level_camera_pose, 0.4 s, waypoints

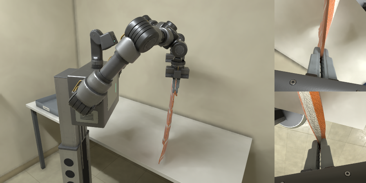R 205 349 936, 0 100 0, 99 0 -13, 4. L 238 331 1192, 0 100 0, -99 0 13, 4. Base. Camera 850, 1 36 93, 100 -4 0
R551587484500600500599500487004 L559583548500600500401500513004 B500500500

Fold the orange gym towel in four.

R551581484500600500599500487000 L559575548500600500401500513006 B500500499
